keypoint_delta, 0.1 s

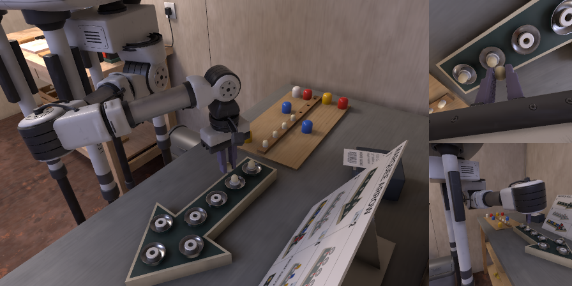R -2 485 609, 1 100 1, -86 1 -51, 17. Base. Camera 597, -4 56 83, 100 7 0

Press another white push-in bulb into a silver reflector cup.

R477504464484500490513500507
